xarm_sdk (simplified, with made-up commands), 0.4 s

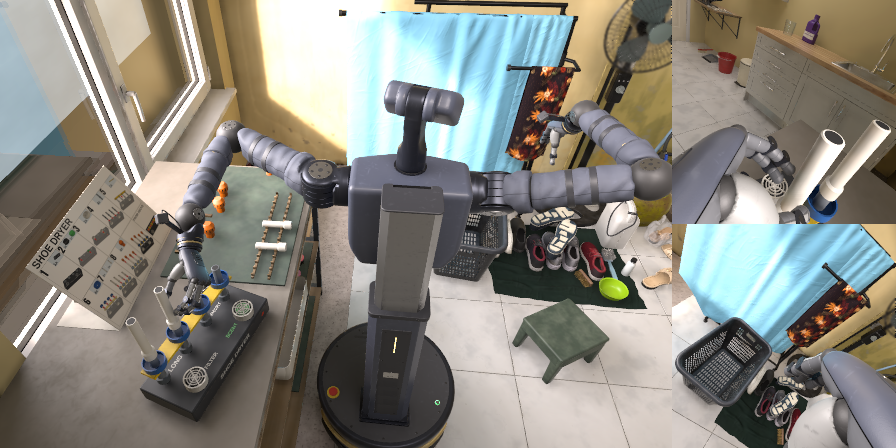R 410 -458 262, 0 0 -100, 100 0 0, 96, tips 15 -12 123, 21 106 124, 4 106 125, -13 107 122, -28 104 102. L -270 540 233, -71 41 -57, 51 86 -1, 33, tips 20 -23 124, 24 -71 126, 6 -71 126, -10 -41 58, -23 -42 53. Base. Camera -861 76 1113, 71 9 -70, 11 -99 -1
right.set_servo_cartesian([410.1, -458.5, 262.0, 179.9, 0.0, 90.0])
right.set_gripper_position(850)
right.move_thumb(14.9, -12.0, 123.1)
right.move_index(21.1, 105.6, 124.2)
right.move_middle(3.9, 106.3, 125.3)
right.move_ring(-12.6, 106.7, 121.6)
right.move_little(-28.2, 104.4, 102.2)
left.set_servo_cartesian([-269.8, 539.6, 232.9, -178.7, -55.1, 148.1])
left.set_gripper_position(289)
left.move_thumb(19.6, -23.2, 124.0)
left.move_index(24.1, -70.9, 125.5)
left.move_middle(5.9, -70.8, 125.6)
left.move_ring(-10.0, -40.6, 58.3)
left.move_little(-22.5, -41.6, 52.9)
base.move(0.0, 0.0, 0.0)

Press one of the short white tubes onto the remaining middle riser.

right.set_servo_cartesian([411.1, -459.4, 260.9, 180.0, 0.0, 90.0])
left.set_servo_cartesian([-196.6, 519.9, 257.0, -173.0, -46.3, 138.6])
left.set_gripper_position(301)
left.move_thumb(15.0, -22.4, 124.3)
left.move_index(24.1, -71.8, 125.6)
left.move_middle(5.9, -71.8, 125.6)
left.move_ring(-10.2, -40.2, 63.4)
left.move_little(-21.5, -39.7, 58.2)
base.move(0.3, 0.0, 0.0)
